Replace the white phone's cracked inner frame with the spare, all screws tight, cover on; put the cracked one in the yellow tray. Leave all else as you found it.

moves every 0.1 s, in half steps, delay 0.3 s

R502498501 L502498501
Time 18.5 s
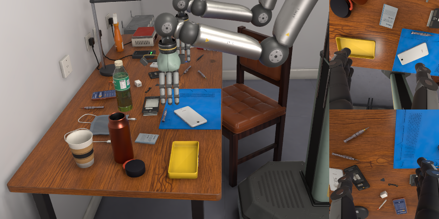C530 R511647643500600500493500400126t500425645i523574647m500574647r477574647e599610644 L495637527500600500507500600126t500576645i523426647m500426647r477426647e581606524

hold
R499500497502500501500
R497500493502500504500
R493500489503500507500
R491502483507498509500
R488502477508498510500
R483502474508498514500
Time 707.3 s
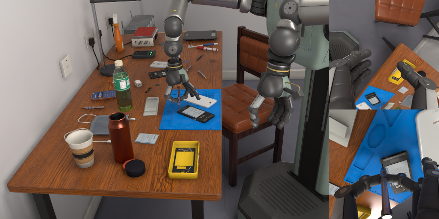C530 R502674575502600492595500532005t500487629i523581644m500510631r477581644e514580649 L563635465484598493411483459053t500536645i523466646m500466646r477466646e641552442

R501502498500618500500e495512488
R501502498500618500500
R499502497500616500500e495486474
R498502499500616500500e496466463
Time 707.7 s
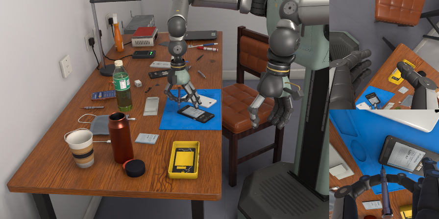C530 R501674574494600493578500438005t500487629i523581644m500510631r477581644e514582649 L563635465484598493411483459053t500536645i523466646m500466646r477466646e641552442

R497502501500618500500e498458460
R497502501500620500500e498464460
R498502503500622500500e498478464
R498502503500622500500e500478465
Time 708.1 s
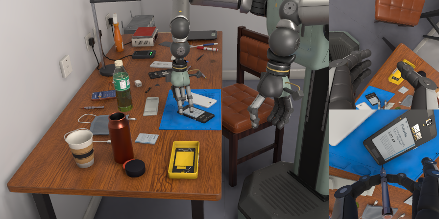C530 R500674573491600499514500401005t500487629i523581644m500510631r477581644e513577642 L563636465484598493411483459053t500536645i523466646m500466646r477466646e641552442

R497502505500620500500e500488469
R499502506500618500500
R500502504500614500500e498504485
R501502505500576500500e501492487
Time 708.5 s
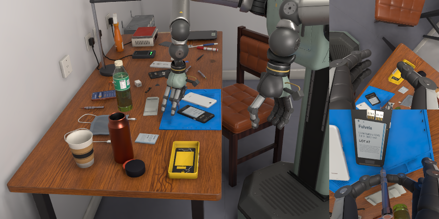C530 R500674574494600507424500435005t500487629i523581644m500510631r477581644e513572636 L563636464484598493411483459053t500536645i523466646m500466646r477466646e641552442

R502502504
R502502504500506500500
hold
R501500503
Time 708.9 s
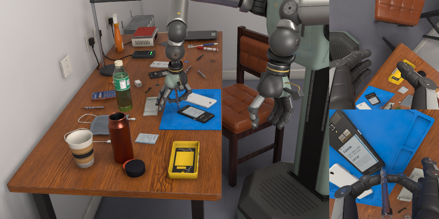C530 R500674575498600509403500474005t500487629i523581644m500510631r477581644e513572634 L563636465484598493411483459053t500536645i523466646m500466646r477466646e641552442

R502494501
R502488501500494500500
R502486501499456502500
R503492499500410500500e504480500
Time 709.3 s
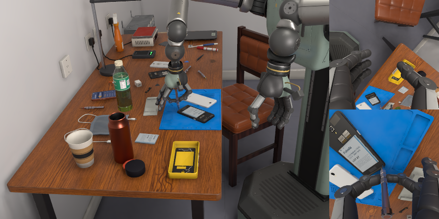C530 R500673575498600509403500474005t500487629i523581644m500510631r477581644e513571634 L563636465484598493411483459053t500536645i523466646m500466646r477466646e641552442

R504498498500386500500e505478499
R504498498500380500500
R504500500500380500500
R504498500498384499500e507484516
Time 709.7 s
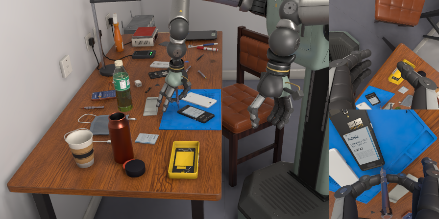C530 R500672574493600506431500427005t500487629i523581644m500510631r477581644e514568635 L563635465484598493411483459053t500536645i523466646m500466646r477466646e641552442

R506498501498384499500
R506498501500382500500
R505500503500380500500e506488513
R504498505500382500500
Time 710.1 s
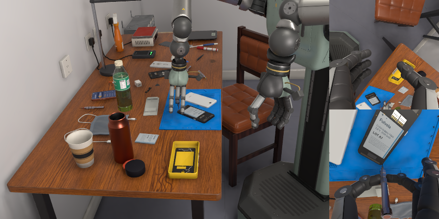C530 R501672574491600498525500403005t500487629i523581644m500510631r477581644e516564639 L563636465484598493411483459053t500536645i523466646m500466646r477466646e641552442

R504498505500380500500e507486509
R504498505498382499500
R502498504498384499500
R501498505500386500500e499500497
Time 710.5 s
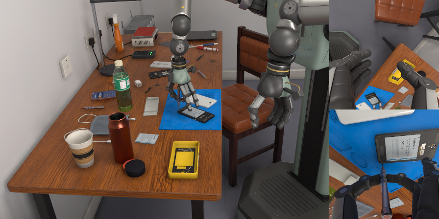C530 R501672574496600492591500458005t500487629i523581644m500510631r477581644e517561642 L563636465484598493411483459053t500536645i523466646m500466646r477466646e641552442

R500498504500386500500e496508495
R500500504500386500500e492516493
R500500504500388500500e492520490
R500498504500388500500e491520488
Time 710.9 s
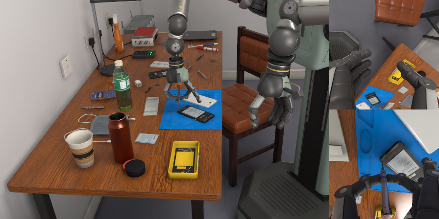C530 R501672575504600492591500542005t500487629i523581644m500510631r477581644e517561643 L563635465484598493411483459053t500536645i523466646m500466646r477466646e641552442

R498498503500386500500e491518483
R496498502499384502500e491520480
R499500502500382500500e491518476
R497498501500380500500e493512473
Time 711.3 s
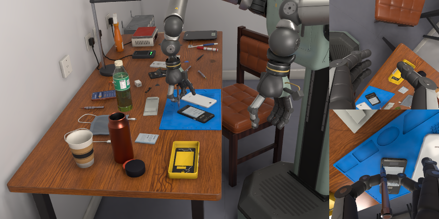C530 R501672576508600497539500592005t500487629i523581644m500510631r477581644e516565641 L563635465484598493411483459053t500536645i523466646m500466646r477466646e641552442

R497498501500380500500
R498498499500380500500
R499498497500382500500
R499498497500384500500
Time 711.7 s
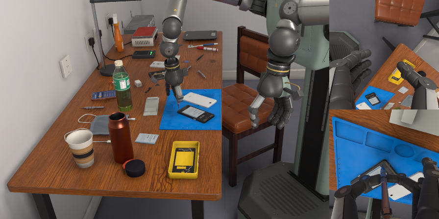C530 R500672576507600505443500582005t500487629i523581644m500510631r477581644e515566636 L563636465484598493411483459053t500536645i523466646m500466646r477466646e641552442

R500498500500412500500
R499498502500460500500
hold
hold
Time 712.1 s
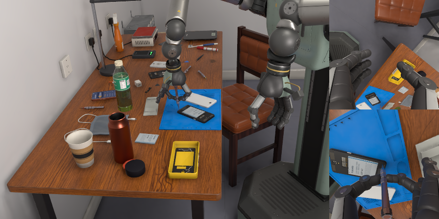C530 R500672575502600509404499527005t500487629i523581644m500510631r477581644e516561630 L563636464484598493411483459053t500536645i523466646m500466646r477466646e641552442

R502500501
R503508502
R503514502
R503510502
R502502501500508500500
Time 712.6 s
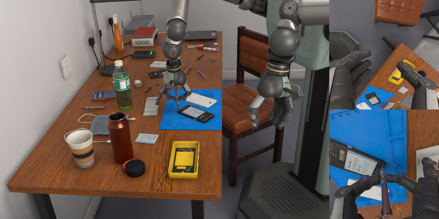C530 R500673575502600509403499523005t500487629i523581644m500510631r477581644e516562630 L563636465484598493411483459053t500536645i523466646m500466646r477466646e641552442

R502502504500548500500e497510505
R502502504498594499500e491532523
R504502505498616499500e487550537
R506502506500620500500
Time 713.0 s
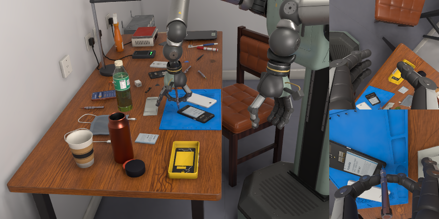C530 R500674575503600509407499537005t500487629i523581644m500510631r477581644e515563630 L563636464484598493411483458053t500536645i523466646m500466646r477466646e641552442

R506502506500618500500
R505502503500620500500e499522530
R506502501500622500500
R507502500500618500500
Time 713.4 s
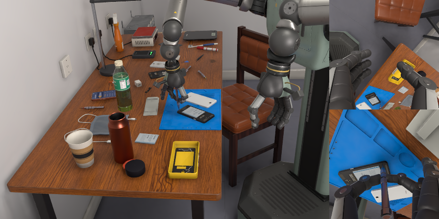C530 R500674576508600504458500591005t500487629i523581644m500510631r477581644e514571638 L563635465484598493411483459053t500536645i523466646m500466646r477466646e641552442

R506502501500620500500e502524524
R504502500500620500500
R505502499500620500500
R505504499501620498500e500518512
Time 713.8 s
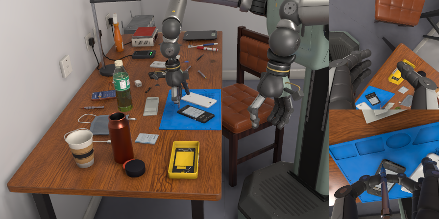C530 R501674575507600495554500584005t500487629i523581644m500510631r477581644e514576646 L563636465484598493411483459053t500536645i523466646m500466646r477466646e641552442

R504504498500622500500
R502502497500618500500
R501502498500620500500
R501504498500622500500e495512488
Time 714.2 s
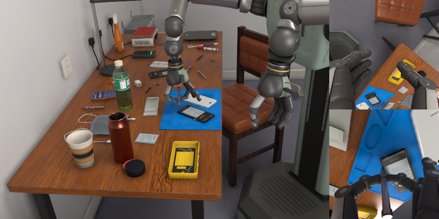C530 R502674575502600491598500521005t500487629i523581644m500510631r477581644e514579650 L563635465484598493411483459053t500536645i523466646m500466646r477466646e641552442

R499502497500620500500
R499502497501620498500e494490471
R498502499500620500500e495474465
R497502501500618500500e498458460
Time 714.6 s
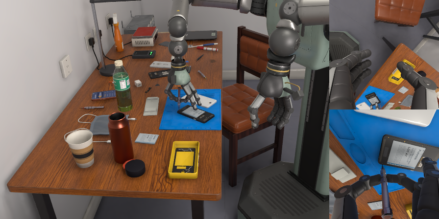C530 R501674574493600494571501429005t500487629i523581644m500510631r477581644e514582648 L563636465484598493411483459053t500536645i523466646m500466646r477466646e641552442

R497502501500620500500e498464460
R498502503500620500500e498480460
R498502503500622500500e499486467
R498502503500620500500
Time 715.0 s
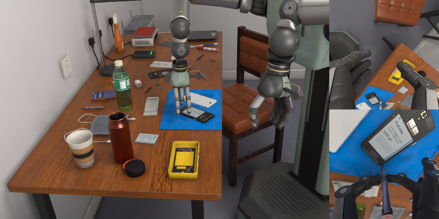C530 R500674574491600501490500401005t500487629i523581644m500510631r477581644e513575640 L563635465484598493411483459053t500536645i523466646m500466646r477466646e641552442

R499502506500620500500e499496478
R499502506500612500500e500494481
R500502504500572500500
hold
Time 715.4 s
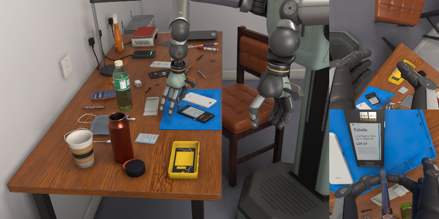C530 R500674574494600507423500437005t500487629i523581644m500510631r477581644e513573635 L563636465484598493411483459053t500536645i523466646m500466646r477466646e641552442

hold
hold
R502494501
R502486501500492500500
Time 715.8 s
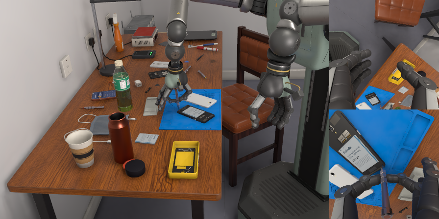C530 R500674575498600509403500475005t500487629i523581644m500510631r477581644e513572634 L563636465484598493411483459053t500536645i523466646m500466646r477466646e641552442

R501488498499450502500
R504492498499406502500e504480500
R505496499500386500500e506476501
R504498500500384500500
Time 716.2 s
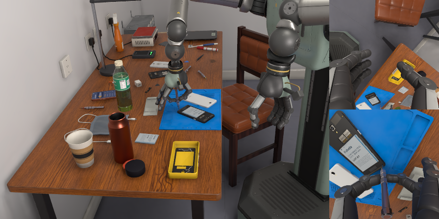C530 R499672574497600509405500468005t500487629i523581644m500510631r477581644e513571635 L563636465484598493411483459053t500536645i523466646m500466646r477466646e641552442

R504500500500382500500e505486515
R504498500500382500500
R506498501501380498500e506486517
R505500503500382500500
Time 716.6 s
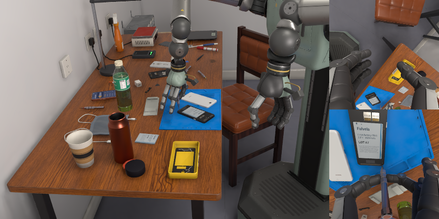C530 R500672574491600503471500404005t500487629i523581644m500510631r477581644e515567637 L563635465484598493411483459053t500536645i523466646m500466646r477466646e641552442

R505498503498382499500e508486518
R504498505500382500500
R504498505500380500500
R502498504500382500500e505486503
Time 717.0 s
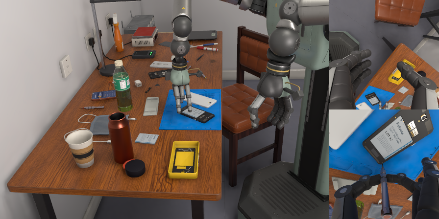C530 R501672574492600496547500412005t500487629i523581644m500510631r477581644e516564641 L563636465484598493411483459053t500536645i523466646m500466646r477466646e641552442

R501498505500384500500
R501498505500386500500e500498496
R501498505500388500500e497508498
R500500504500388500500e494512494
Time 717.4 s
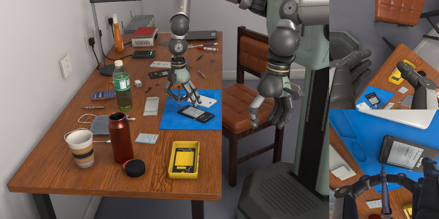C530 R502672574498600491598500481005t500487629i523581644m500510631r477581644e518561643 L563635465484598493411483459053t500536645i523466646m500466646r477466646e641552442

R498500503500386500500e493516489
R500500504500386500500e491520488
R498498503500384500500e490520485
R496498502500382500500e489524479
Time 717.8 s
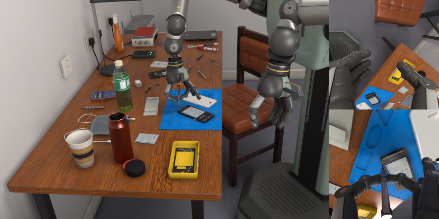C530 R501672575505600493579500561005t500487629i523581644m500510631r477581644e517563642 L563635465484598493411483459053t500536645i523466646m500466646r477466646e641552442

R497498501500382500500e492516474
R497498501500382500500
R497498501500382500500e497498466
R498498499500382500500
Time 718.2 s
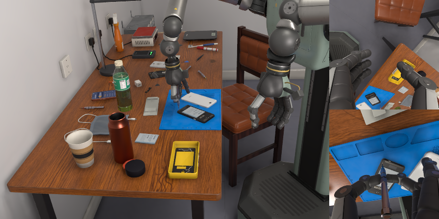C530 R501672576509600501493500600005t500487629i523581644m500510631r477581644e515567639 L563636465484598493411483459053t500536645i523466646m500466646r477466646e641552442

R501500498500382500500
R499498497500382500500
R500498500500418500500
R500498500500464500500
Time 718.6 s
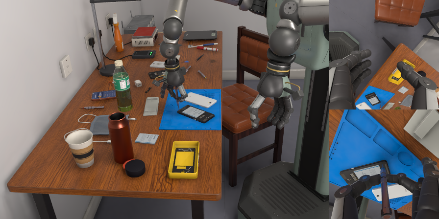C530 R500672575506600507425500566005t500487629i523581644m500510631r477581644e515564632 L563635465484598493411483459053t500536645i523466646m500466646r477466646e641552442

R501498503
hold
hold
R503506502
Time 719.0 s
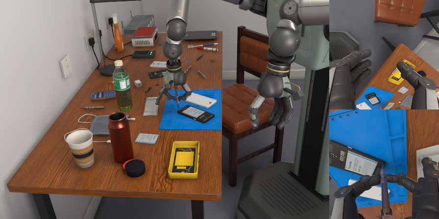C530 R500672575501600509403499522005t500487629i523581644m500510631r477581644e516562630 L563636465484598493411483459053t500536645i523466646m500466646r477466646e641552442

R503514502
R503512502
R501504503498502499500
R501502503498536499500
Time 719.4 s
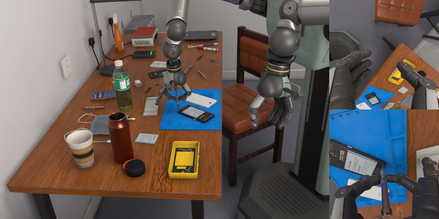C530 R500673575502600509403499523005t500487629i523581644m500510631r477581644e515563630 L563636465484598493411483459053t500536645i523466646m500466646r477466646e641552442

R502502504500582500500
R504502505500610500500
R504502505500618500500e495526525
R504502505500620500500
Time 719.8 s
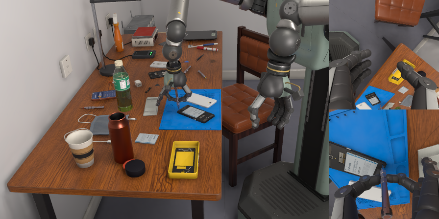C530 R500674575504600508409500541005t500487629i523581644m500510631r477581644e515565632 L563636465484598493411483459053t500536645i523466646m500466646r477466646e641552442

R507502504500622500500
R508502502500620500500
R506502501500618500500
R504502500500620500500e501524526
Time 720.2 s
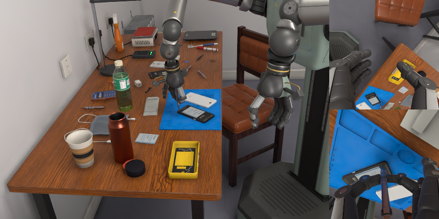C530 R500674576509600502473500596005t500487629i523581644m500510631r477581644e514571639 L563636465484598493411483459053t500536645i523466646m500466646r477466646e641552442

R505502499500622500500
R505502499500620500500
R504502498500620500500
R504502498500620500500e500516507
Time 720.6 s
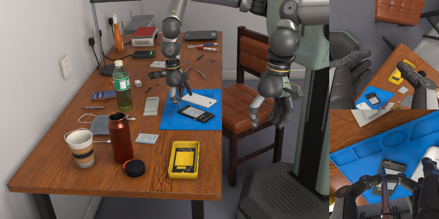C530 R501674575506600494567501574005t500487629i523581644m500510631r477581644e514576647 L563635465484598493411483459053t500536645i523466646m500466646r477466646e641552442

R504502498500620500500
R502502497500618500500
R502502497500618500500e495512488
R499502497500618500500
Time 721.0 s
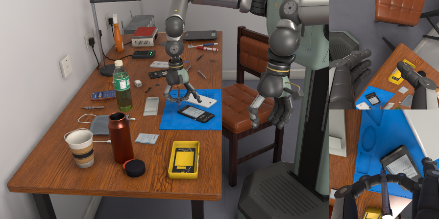C530 R502674575500600491600501505005t500487629i523581644m500510631r477581644e515580650 L563636465484598493411483459053t500536645i523466646m500466646r477466646e641552442

R498502499500620500500e494504475
R498502499500620500500e495478469
R498502499500620500500e496464463
R497502501500618500500e498466460
